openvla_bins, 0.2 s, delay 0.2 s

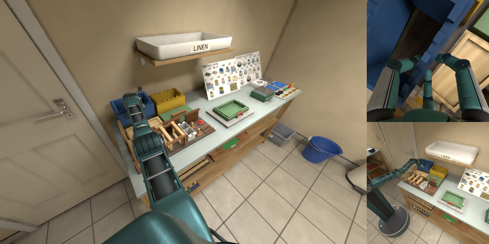R -300 -74 786, -10 34 94, 58 78 -22, 32, tips 0 -22 154, 22 13 154, -22 13 154. Base. Head 55 42. Camera 1443, 0 -74 -67

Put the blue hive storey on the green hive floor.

128 128 128 128 128 128 29 128 127 128 128 128 128 127 129 128 128 128 128 128 128
